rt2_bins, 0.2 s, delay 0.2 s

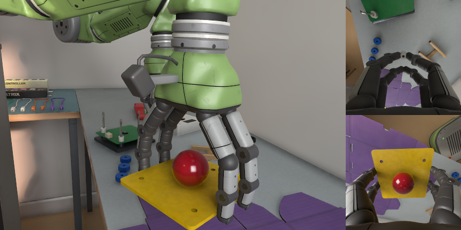R 588 -255 114, 0 0 -100, -85 52 0, 110, tips 19 -63 147, 18 63 147, -18 63 147, -18 -63 147. L 480 33 107, 8 -8 -99, 71 70 1, 8, tips 18 11 146, 18 -12 146, -18 -5 146, -18 6 146. Base. Camera 632 -545 270, -22 94 -26, 97 24 4

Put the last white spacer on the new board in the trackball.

0 128 128 128 128 128 128 61 128 128 128 128 128 128 128 128 128 128 128 128 104 153 127 128 128 128 255 128 128 128 128 128 128 128 128 128 128 128 128 128 128 128
